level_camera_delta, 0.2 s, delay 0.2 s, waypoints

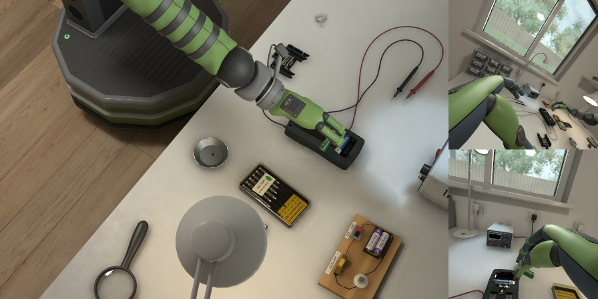R 188 1076 630, 54 84 1, 59 -37 -72, 12, tips 15 28 146, 23 54 143, 6 55 144. L 229 923 1224, -38 41 -83, -87 14 47, 118, tips 15 27 141, 23 -110 144, 6 -110 144. Camera 1178, -2 87 48, 100 3 0

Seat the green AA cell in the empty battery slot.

R513506491498494500488t501505500i500497499m500498499 L500500500500500500500
